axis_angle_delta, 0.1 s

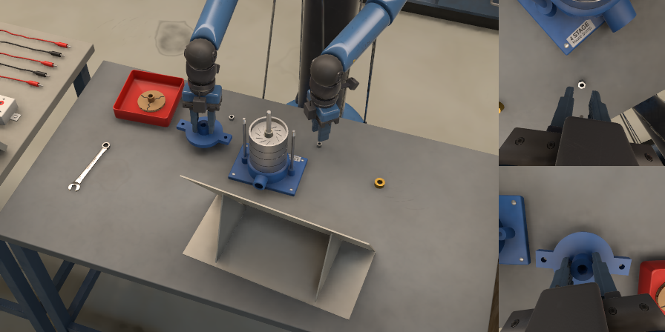R 458 -196 57, 20 4 -98, 20 -98 0, 33. L 382 103 62, 0 0 -100, -77 -64 0, 26. Base. Camera 1539 325 1426, -57 -21 -79, -32 95 -1

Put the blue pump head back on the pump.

right position: 0.0 0.5 5.3; rotation: 0.17 -0.98 -0.08 0.3; gripper: 2.2
left position: -0.1 0.0 0.1; rotation: -0.40 -0.92 0.04 0.1
base: 0.0 0.0 0.0
